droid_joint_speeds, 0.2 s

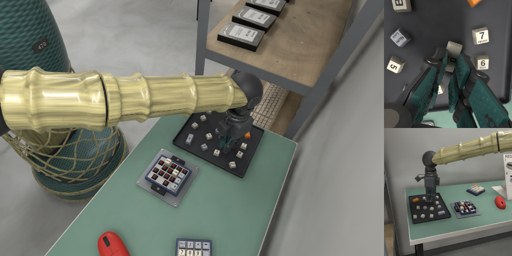R joints 107 17 59 77 113 70 -9, 873 -14 35, 0 0 -100, 86 -51 0, 14. Torso joints 542. Camera 905 -425 658, -21 55 -81, 92 39 3

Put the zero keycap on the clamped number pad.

[0.08, 0.01, 0.04, 0.00, 0.05, 0.09, -0.02, 1.00, 0.000]
